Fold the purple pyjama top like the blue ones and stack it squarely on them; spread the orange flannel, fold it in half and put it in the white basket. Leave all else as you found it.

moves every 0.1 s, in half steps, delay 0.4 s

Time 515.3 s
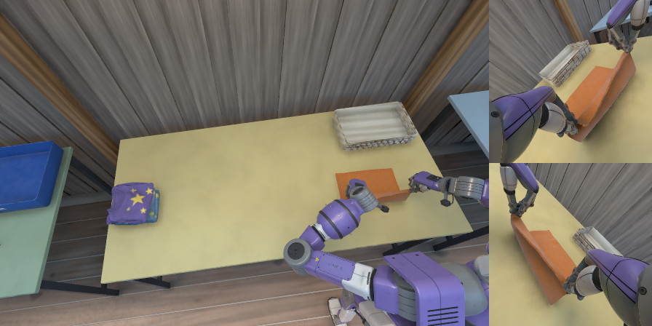C560 R662762359502600496451504587000t513549623i522551626m503558626r487547621e745715315 L600762354499600496471496405000t514459626i522445627m501449627r487453622e533726289

R498510535494506497500 L498510535494492500500
R498510535494506497500 L496508537496492501500
R498510535496508499500 L498510535494494503500
R498510535497508497500 L498510535494494503500
R496510537494506497500 L498510535496492501500
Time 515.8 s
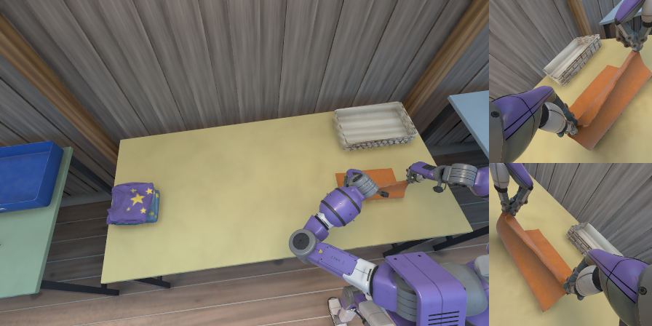C560 R662761369503600492458509590000t513549623i522551626m503558626r487547621e740714321 L599761364498600491478491403000t514459626i522446627m501449627r487453622e538727297

R498510535494506497500 L497510534496492501500
R498512530497506497500 L497514531496494501500
R498516527497506497500 L498518527496494501500
R500518525496506499500 L500518525496496501500
R500518525497504500500 L498516524497496500500
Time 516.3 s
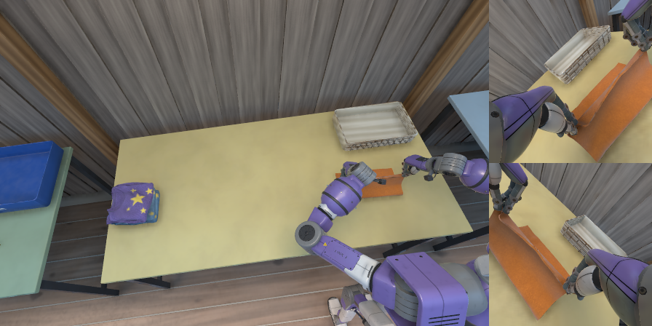C560 R661764379505599485464515592000t513549623i522551626m503558626r487547621e732716327 L598764375498599485486485402000t514460626i522446627m501449627r487453622e545728305

R498520524497504500500 L498518524497494500500
R498520524496504499500 L497520525496494501500
R498518524496504499500 L498518524496496501500
R498518524496504499500 L498518524497496500500
R500518520499504499500 L500518520497496500500
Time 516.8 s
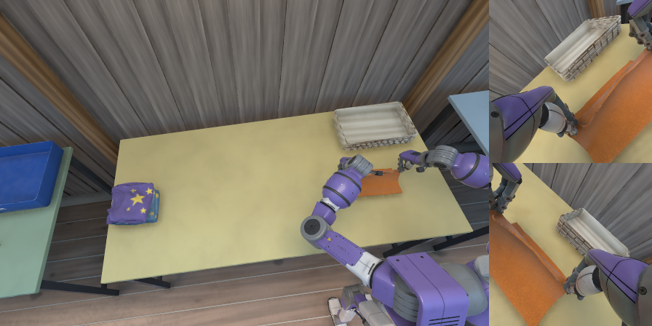C560 R661768387506598482469519593000t513549623i522551626m503558626r487547621e727717330 L598768382498598481490481402000t514460626i522446627m501449627r487453622e550728309

R500518514499504499500 L500518514
R500518511e489498505 L500516511499498501500
R500518511499502499500 L497518511497498500500
R500516514499504499500 L498518513497496500500
R500518511 L500518511
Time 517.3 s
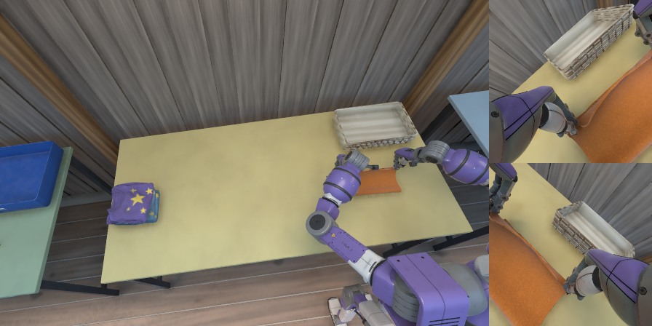C560 R660773392506597478472523593000t513549623i522551626m503558626r487547621e723719332 L598773387499597477494477403000t514460626i522446627m501449627r487453622e555728312

R500516511497502500500 L500516511499498501500
R500516511 L498516510
L498510507500498500500
hold
R500500500
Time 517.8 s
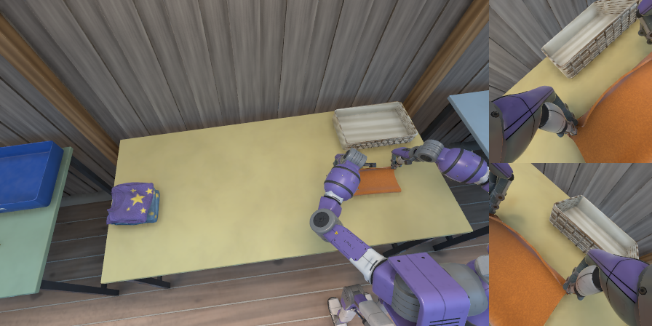C560 R660777395507597476475525594000t513549623i522551626m503558626r487547621e719719333 L597777390499597475496475403000t513460626i522446627m501449627r487453622e558728314

hold
R501500499 L500498497
R502490490 L500490489500502500500
R502478479503498500500 L502480479501502499500
R502474476504496501500 L502474473503504500500
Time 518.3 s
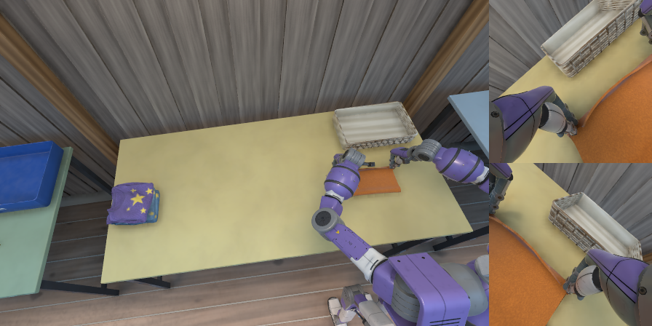C560 R660779397506597475475526593000t513549623i522551626m503558626r487547621e717720334 L597779392499597475497475403000t513460626i522446627m501449627r487453622e560729315

R502476476 L502474473503504500500e472494488
R502474476503498500500 L502474473503504500500
R502474476503496500500 L502474473503502500500
R503474475503496500500 L502474473503502500500
R500476475501496501500 L502476473503504500500
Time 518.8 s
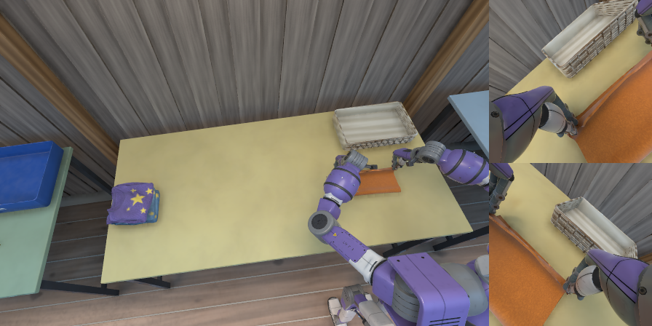C560 R660775393506597477474524594000t513549623i522551626m503558626r487547621e721719332 L598775387498597477495477403000t514460626i522446627m501449627r487453622e556729313

R502478476503496503500 L502480473503504500500
R502480476504496501500 L502482473504504499500
R502482476504496501500 L501482472504504499500
R500482475504496501500 L502482473503506500500
R502482476504494501500e520488492 L500484475503506500500
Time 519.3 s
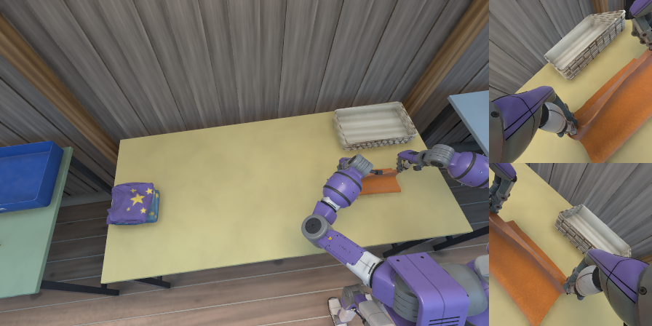C560 R661768386506598480471521593000t513549623i522551626m503558626r487547621e727717330 L598768380498598480492480402000t514460626i522446627m501449627r487453622e550728309

R502482476 L500484475503504500500
R502480476504496501500 L500482475504504499500
R500482475504494501500 L502484473504504499500
R500486475501494501500 L501488472503504500500
R500490475501496501500 L502492473501506499500
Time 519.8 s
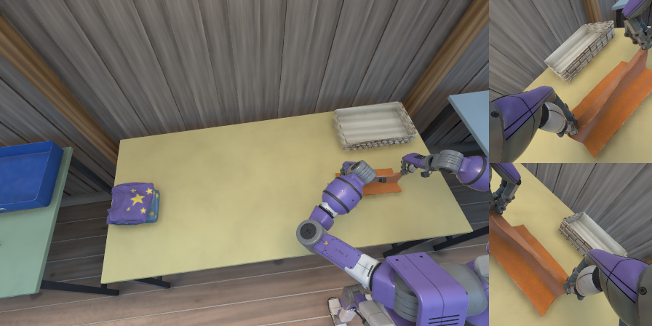C560 R661763379506599485466516593000t513549623i522551626m503558626r487547621e732716327 L598764373497599484487484402000t514460626i522446627m501449627r487453622e545728305

R502492473503496500500 L502494470501506499500
R503492472503496500500 L502494470503504500500
R503492472501496501500 L501494472503504500500
R503494477501496501500 L502496476
R500502497497498500500 L500502494497500500500
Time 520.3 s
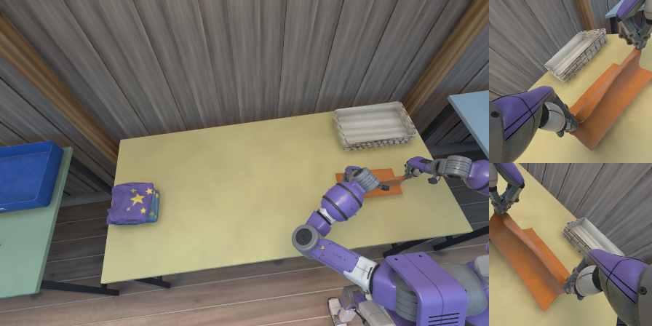C560 R661759373505599488462513592000t513549623i522551626m503558626r487547621e736714325 L599760366498599488483488402000t513453624i521451625m501449627r487453622e541727300

R500510517494502497500 L498508516493498501500
R498514527492504497500 L498512527490496501500
R497514528490506496500 L498514527490496501500
R498512527490506496500 L500514525491496503500
R500512525493504496500 L500512525491494503500
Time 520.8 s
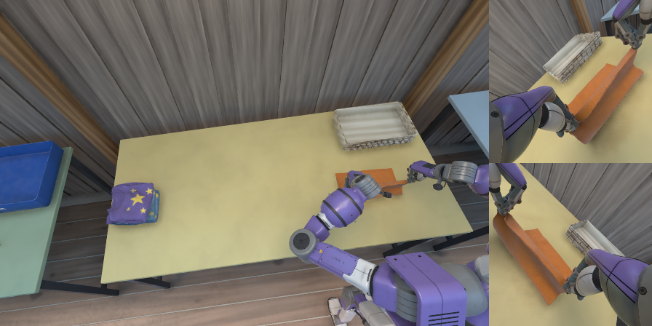C560 R662759368505599489460512591000t513549623i522551626m503558626r487547621e739714322 L599760361498599488481488403000t513453624i522451625m501449627r487453622e538727297

R499512528493504496500 L498512527491494503500
R499514528492504497500 L500514525493496501500
R498516527493506498500 L498516524492496500500
R498518524493506498500 L498518524492494500500
R500518525493504496500 L498518527493494501500
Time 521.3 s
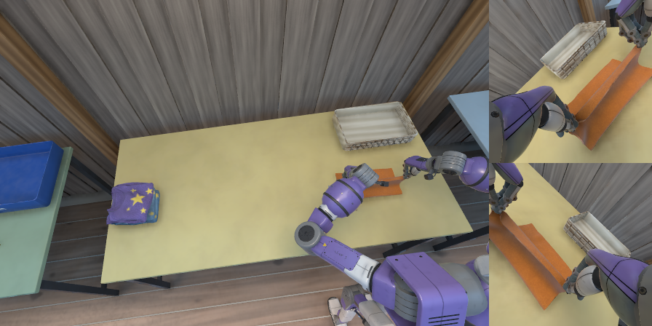C560 R661762375508598480464521591000t513549623i522551626m503558626r487547621e733715327 L599763368497598479486479403000t513453624i522451625m501449627r487453622e543728303

R500520525493504496500e477496514 L498518527493496501500
R500520525494504497500 L498518524493496501500
R500520525493504498500 L498520524493496501500
R500520525493506498500 L497520525493494501500
R500520525494506497500 L498518527493494501500
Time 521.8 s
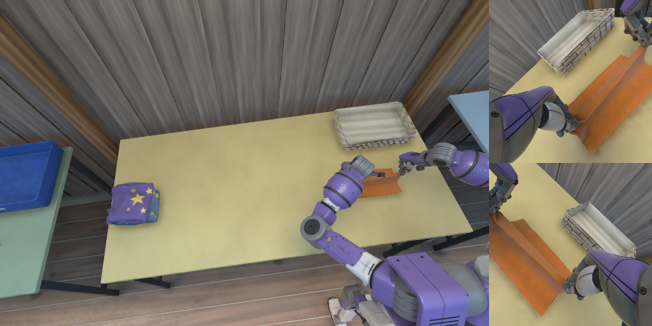C560 R661767382509596472469529590000t513549623i522551626m503558626r487547621e727716331 L599768375497596471490471405000t513453624i522451625m501449627r487453622e549728308

R500518520494504497500 L498518521494496503500
R501518516494502497500 L498518516496498501500
R500518514496502499500 L500516514497498500500
R500518514496502499500 L500516514497498500500
R501518516 L498516516496498501500
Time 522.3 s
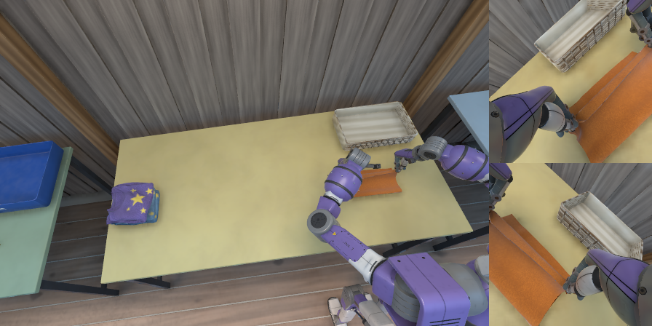C560 R661772389510593465474536590000t513549623i522551626m503558626r487547621e720716334 L599773381498593464494464407000t513453624i522451625m501449627r487453622e555727313

R500518517499502499500 L498518516496498501500
R500520514496504499500 L498518513496496501500
R501518513496504499500 L498516513
R500510508 L497508508497498500500
hold
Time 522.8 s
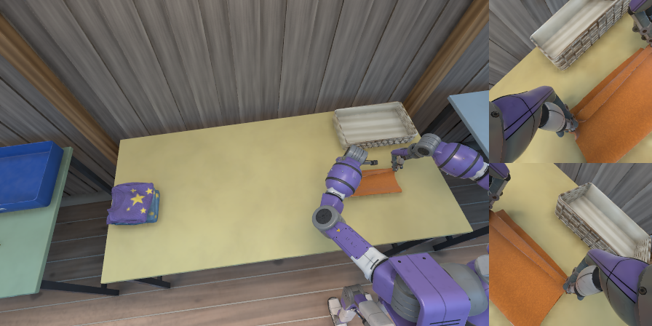C560 R660777393510592461476540588000t513549623i522551626m503558626r487547621e714717336 L598778385498592460496460409000t513453624i522451625m501449627r487453622e561727317

L500500500500500500500
hold
hold
R501500501t506529484i498482492m502488494r500501500 L499500501503500500500t506467483i497519491
R501498501503500500500t505516492i499492496m502494496r499507501 Lt505480491i498509496m503506496r499493501
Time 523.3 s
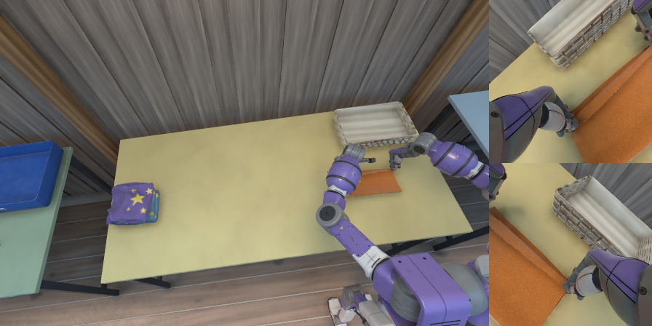C560 R660780395510591459477542588000t513549623i522550626m503558626r487547621e711718337 L598780387499590457498457410000t513453624i522451625m501449627r487453622e564726319

R501498501504500501500t503489500i500509500m501507498r499517502 L499498501503500500500t503506499i500489501m502490499r499480502
R501500501504500501500t502473502i500517500m501515499r499524501 L499498501506500500500t502527501i500479501m501478500r499475500
R500500500504500501500t502469501i500521500r500518500 Lt502526501i501478500m502482499r501483499
R499498499504500501500i499517500m500511501r502509498 L500498500503500500500t501527500i499480498m503484498
R500498500503500500500t500490500i500509499r501507499 L499498501504500499500t500512499i499484497m503489497r501494499
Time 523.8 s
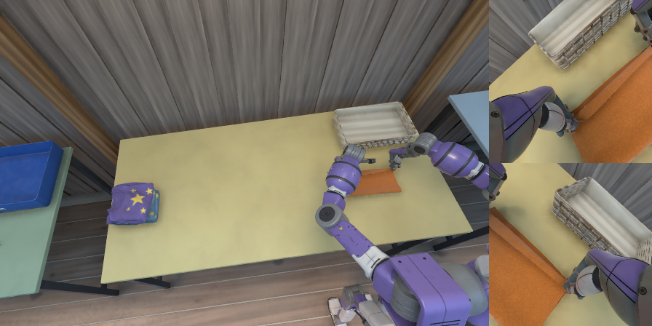C560 R660779395510591460477541588000t513549623i521553626m503559626r487551622e711718337 L598780387499591459497459409000t513452624i521449626m501447627r487450622e563727318

R500498500503500500500m500502500 L499500501506500500500t499505499i498488497m502492497
R499498501504500501500r500504500 L499500501t499500500e490498498
R501500501504500501500 L500498500503500500500i499495500e490496498
R501500501504500501500 L500498500504500499500i499498501m501502500
R500498500504500501500 L499498501504500499500i499500502m501504501
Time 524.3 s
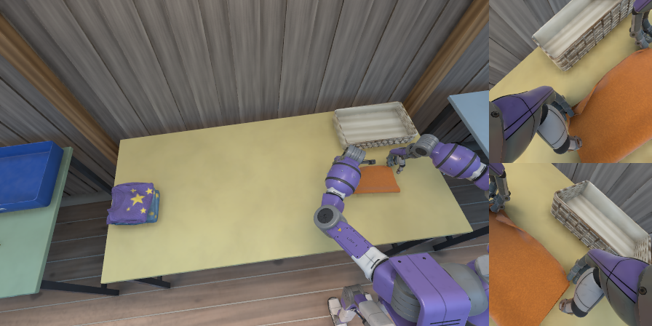C560 R661779395509593463477538590041t515519624i521574625m504575626r488573622e713718336 L598779388499593463497463407045t516482624i521423624m505421624r487427622e562727317

R500500500504500501500 L499500501503500500500i499501502m501506501
R500498500504500501500 L499500501504500501500i499501501m500507501
R500498500503500500500 L500500500504500501500i499501501m500507501
R500498500503500500500 L500498500504500499500i500501501m500507500
R500500500
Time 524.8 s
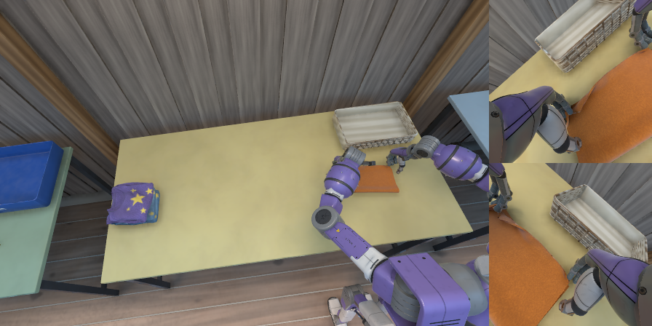C560 R661779395508594467477534591041t515519625i521575625m504575626r488576621e715719335 L598779388499594466497466406047t515482624i521420624m505418624r487424622e560727316

Lm501505499
Lm500505499
hold
L500500500501500501500
R501498501503500500500 L500502500508500500500
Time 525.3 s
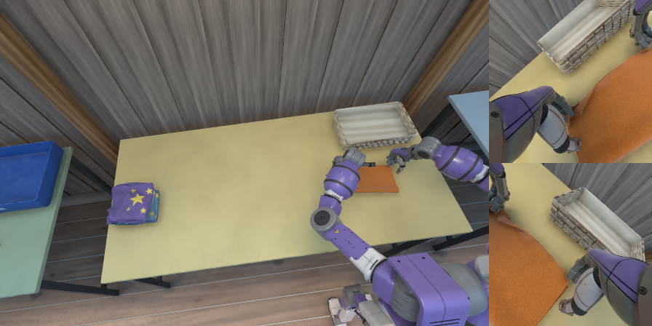C560 R661779396508595470476531592041t515519625i521575625m504575626r488576621e716719335 L597779388499595469497469405042t515482624i521425626m504424626r487424622e558728315

R501494501507500502500 L499504499516500499500
R501494501507500502500 L499504499520500500500m501502500
R501494501506500503500 L500504497520500500500
R500494503506500503500 L500504497521500499500m501501500
R501494504506500500500 L499504499520500498500
R503494503506500500500 L499504499518500499500m500501499
